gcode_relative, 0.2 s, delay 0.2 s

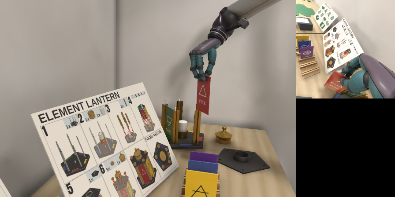R 443 -113 1086, -6 17 -98, 82 58 5, 0, tips 15 39 124, 24 52 125, 6 52 125, -10 43 56, -22 42 51. Base. Camera 432 821 1255, 20 -94 -26, -98 -21 3

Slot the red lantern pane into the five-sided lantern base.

G91 G1 X4.5 Y-39.0 Z-9.1 A0.1 B0.0 C-12.4 S0.0
